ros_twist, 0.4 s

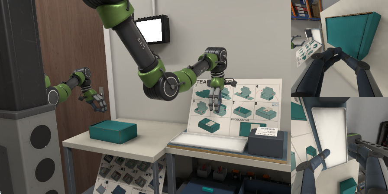R 572 -401 170, -34 0 -94, -94 0 34, 47, tips 0 -33 145, 12 32 147, -12 32 146. L 526 209 140, -1 -75 -66, 12 65 -75, 0, tips 0 5 145, 12 -3 146, -12 -3 146. Base. Camera -518 -678 418, 85 50 -16, 49 -87 -6

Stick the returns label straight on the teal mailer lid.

right_twist: {linear: {x: 0.001, y: -0.009, z: -0.004}, angular: {x: 0.01, y: 0.00, z: 0.00}}
right_gripper: {position: 0.047}
right_thumb: {thumb_x: 0.000, thumb_y: 0.000, thumb_z: 0.000}
right_index: {index_x: 0.000, index_y: 0.000, index_z: 0.000}
right_middle: {middle_x: 0.000, middle_y: 0.000, middle_z: 0.000}
left_twist: {linear: {x: 0.001, y: -0.009, z: 0.001}, angular: {x: 0.01, y: 0.00, z: 0.00}}
left_gripper: {position: 0.000}
left_thumb: {thumb_x: 0.000, thumb_y: 0.000, thumb_z: 0.000}
left_index: {index_x: 0.000, index_y: 0.000, index_z: 0.000}
left_middle: {middle_x: 0.000, middle_y: 0.000, middle_z: 0.000}
cmd_vel: {linear: {x: 0.016, y: -0.241}, angular: {z: 0.006}}
